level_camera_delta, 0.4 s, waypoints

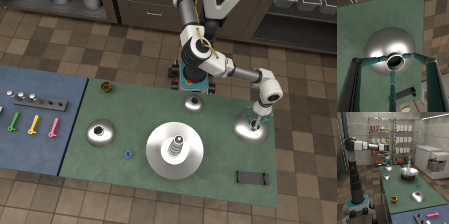R 519 1049 336, 15 97 -19, 61 -24 -76, 53, tips 0 -25 198, 33 19 199, -30 17 199. Base. Camera 1105, 4 93 35, 100 -5 0

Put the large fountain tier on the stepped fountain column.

R500465499500500499485t500517495i475485493m525487493 B500500500
